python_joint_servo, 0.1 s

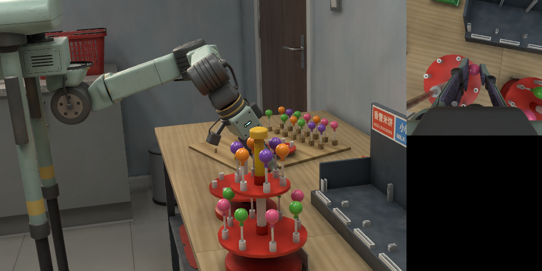R joints 6 106 88 92 104 99 74, 669 -418 144, 51 7 -86, 17 -99 2, 22. Torso joints 617. Base. Camera 358 -1520 544, 14 95 -28, 98 -17 -6
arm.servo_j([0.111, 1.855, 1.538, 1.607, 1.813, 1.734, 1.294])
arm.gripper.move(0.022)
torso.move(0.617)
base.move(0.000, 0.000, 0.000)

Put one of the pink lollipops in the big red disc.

arm.gripper.move(0.037)
